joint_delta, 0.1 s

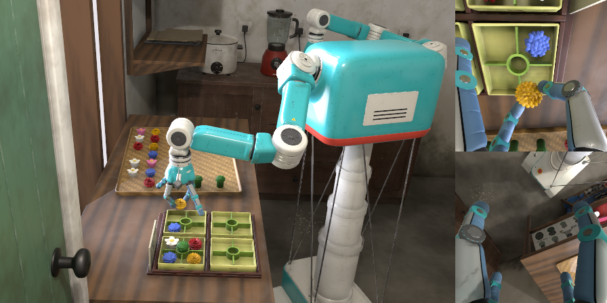R joints 91 19 -58 98 93 -105 7, 353 21 280, 0 0 -100, 0 100 0, 126, tips 0 -73 123, 72 0 123, 0 72 123, -72 0 123. L joints -56 28 71 94 -115 98 50, -147 690 78, 2 0 -100, -45 89 -1, 29, tips 0 21 123, 90 0 114, 0 -22 123, -93 0 112. Torso joints 472. Base. Camera -1272 978 792, 84 -32 -43, -33 -94 5

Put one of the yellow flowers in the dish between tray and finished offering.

L464459511492515480440485t500498499i500500500m500504498r500500500 B500500500
